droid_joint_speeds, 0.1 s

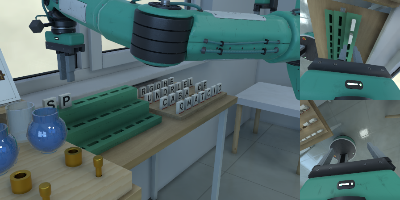R joints 115 53 -89 117 -67 101 -114, 467 -236 266, 0 0 -100, 0 -100 0, 110. L joints 111 82 -102 82 92 -99 -77, 508 667 160, 0 0 -100, 97 22 0, 21. Torso joints 478. Base. Camera -267 1002 369, 73 -60 -32, -63 -78 2

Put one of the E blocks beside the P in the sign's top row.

[0.00, -0.01, 0.00, 0.00, 0.00, 0.00, 0.00, 0.00, -0.08, -0.21, -0.02, 0.29, 0.13, 0.12, 0.49, 0.75, 0.001, 0.000, 0.000, 0.00]
